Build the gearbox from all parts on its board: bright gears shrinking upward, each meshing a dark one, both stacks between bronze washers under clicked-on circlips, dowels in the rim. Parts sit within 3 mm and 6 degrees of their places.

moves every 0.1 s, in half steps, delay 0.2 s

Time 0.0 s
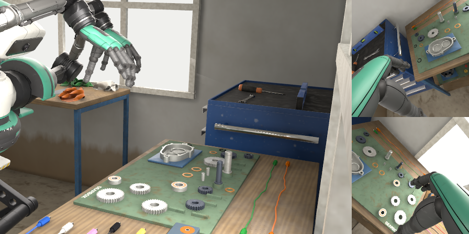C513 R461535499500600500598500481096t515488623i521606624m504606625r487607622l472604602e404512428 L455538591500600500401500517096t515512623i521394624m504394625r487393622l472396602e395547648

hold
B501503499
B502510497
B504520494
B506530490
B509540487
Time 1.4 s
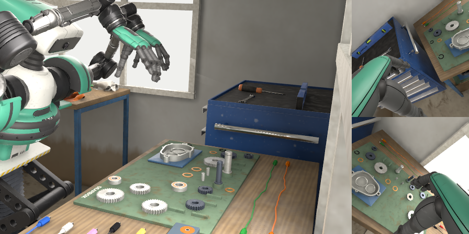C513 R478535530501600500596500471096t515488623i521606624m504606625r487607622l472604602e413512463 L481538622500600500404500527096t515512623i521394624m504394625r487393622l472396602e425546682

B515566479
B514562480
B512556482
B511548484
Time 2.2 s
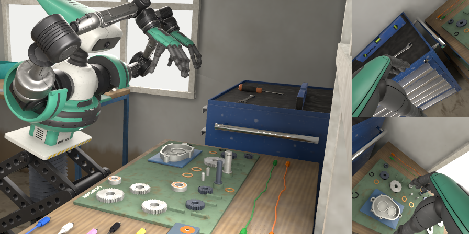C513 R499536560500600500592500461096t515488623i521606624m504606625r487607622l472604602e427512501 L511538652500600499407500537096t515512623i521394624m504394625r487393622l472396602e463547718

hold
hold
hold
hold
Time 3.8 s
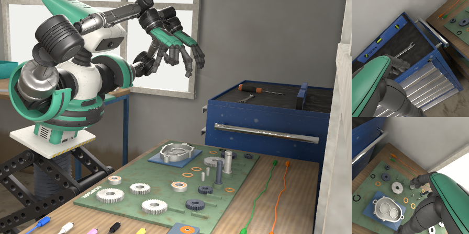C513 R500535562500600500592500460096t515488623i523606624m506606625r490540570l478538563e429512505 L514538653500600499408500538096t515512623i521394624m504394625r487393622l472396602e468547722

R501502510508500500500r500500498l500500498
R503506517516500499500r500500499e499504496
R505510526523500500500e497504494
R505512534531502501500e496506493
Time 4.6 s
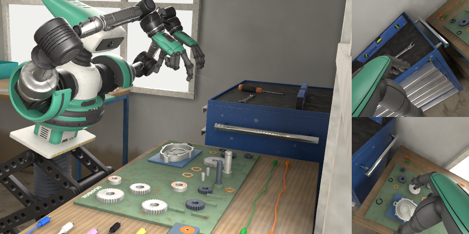C513 R501538572501596527591510460096t515488623i523606624m506606625r490540566l479539560e428514504 L514538653500600499408500538096t515512623i521394624m504394625r487393622l472396602e468547722

R500488566572512511500e495518483
R502476568579518516500e493520481
R503462564586522520500e492522480
R506450555593524524500e492524480
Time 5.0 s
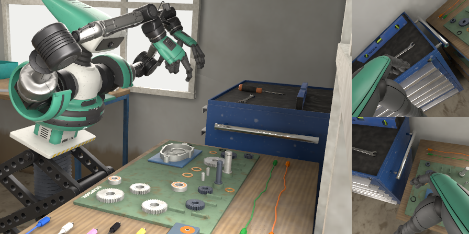C513 R502536587499574567587533464096t515488623i523606624m506606625r490540566l479539560e428517501 L514538653500600499408500538096t515512623i521394624m504394625r487393622l472396602e468547722

R511434543600526532500e489526477
R518424524605528537500e489528477
R527416505610532544500e489530477
R539412479614534549500e488528479
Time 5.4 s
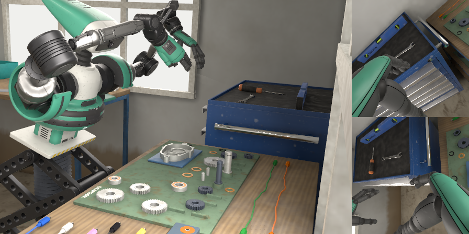C513 R504523599506517598573567484096t515488623i523606624m506606625r490540566l479539560e426521497 L514538653500600499408500538096t515512623i521394624m504394625r487393622l472396602e468546722

R548416451618534553500e488532479
R557426423621534556500e483532477
R564444396622534557500
R569462373625534557500
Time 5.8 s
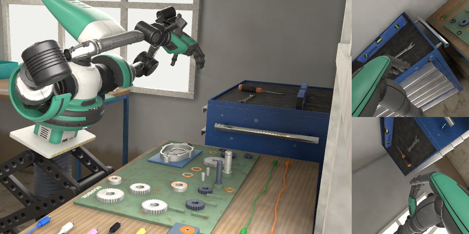C513 R513503592534448579547582533096t515488623i523606624m506606625r490540566l479539560e424527493 L514538653500600499408500538096t515512623i521394624m504394625r487393622l472396602e468547722

R568490351626536556500
R562520337626538553500
R554548326626540550500e483532486
R541568318626544545500e483526486
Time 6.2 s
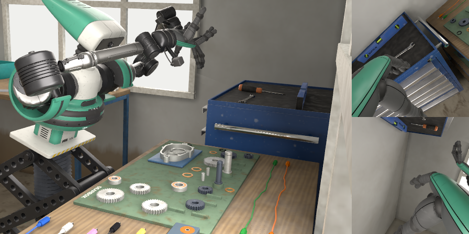C513 R528497563571430507535544582096t515488623i523606624m506606625r490540566l479539560e420533489 L514538653500600499408500538096t515512623i521394624m504394625r487393622l472396602e468547722

R527578312629550539500e482518487
R512580314630556533500e489516491
R497578327625556529500e496512496
R484570351616554525500e497508497
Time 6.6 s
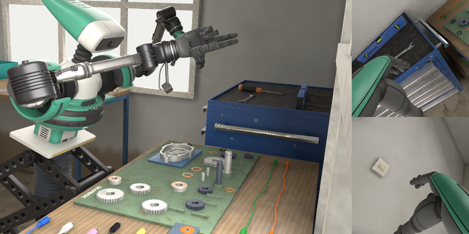C513 R536512523576481438558479579096t515488623i523606624m506606625r490540566l479539560e417538486 L514538653500600499408500538096t515512623i521394624m504394625r487393622l472396602e468547722

R474566381606552520500e499502499
R466564407597550520500
R459562431590546519500
R456560451583542520500
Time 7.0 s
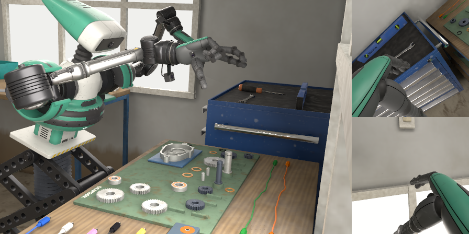C513 R530532492543556429585449512096t515488623i523606624m506606625r490540566l479539560e415540485 L514538653500600499408500538096t515512623i521394624m504394625r487393622l472396602e467546722

R452554468575540520500
R454544484566536520500
R456536495558532517500
R460530502549526516500
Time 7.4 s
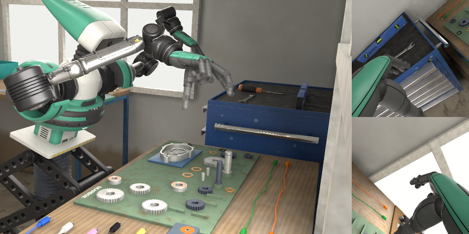C513 R521544486520588457588464468096t515488623i523606624m506606625r490540566l479539560e415541485 L514538653500600499408500538096t515512623i521394624m504394625r487393622l472396602e467546722

R463524505542522515500
R469516508535518513500
R474510505528514512500
R481506507518510510500
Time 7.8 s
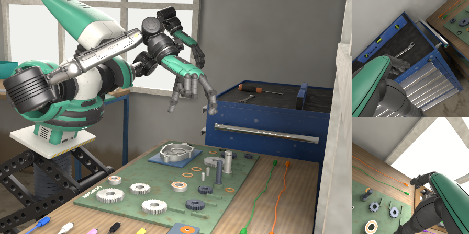C513 R512550487506599488582488444096t515488623i523606624m506606625r490540566l479539560e415542485 L514538653500600499408500538096t515512623i521394624m504394625r487393622l472396602e467546722

R487504504513506507500
hold
hold
hold
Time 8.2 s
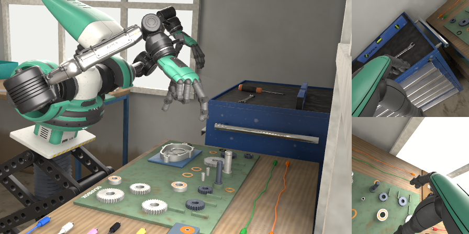C513 R509552489499600501579501438096t515488623i523606624m506606625r490540566l479539560e416542485 L514538653500600499408500538096t515512623i521394624m504394625r487393622l472396602e467546722

hold
R499516501t500503501i500494501m500497500
R499536501t500508501i500489501m500492500e486510494
R500562500t500512501i500486501m500488500e480520491
R500578500t500512500i501488500m500488500e476526490
R500596500t500511500i501489500m500488500e476532490
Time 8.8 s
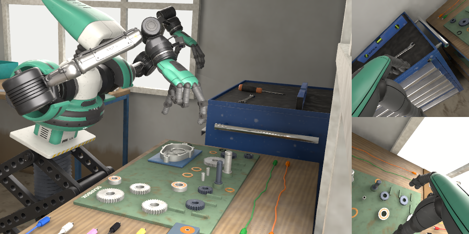C513 R508555489499600500579501439094t515491624i523599625m506603625r490540566l479539560e415543484 L514538653500600499408500538096t515512623i521394624m504394625r487393622l472396602e468546722

R500598500t500512500i500490500m500488500
R499594501t500507500i500496500m500490500
R499582501t500505500i500497500m500495500
R499560499t499500500i500499500m501500500
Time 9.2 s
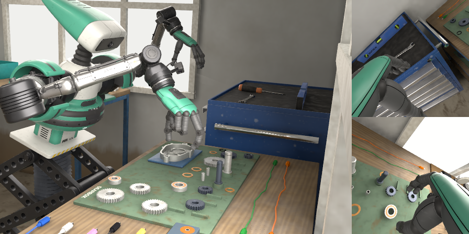C513 R509573489499600500579501439063t515507624i524583626m506586625r490540566l479539560e410549482 L514538653500600499408500538096t515512623i521394624m504394625r487393622l472396602e468547722

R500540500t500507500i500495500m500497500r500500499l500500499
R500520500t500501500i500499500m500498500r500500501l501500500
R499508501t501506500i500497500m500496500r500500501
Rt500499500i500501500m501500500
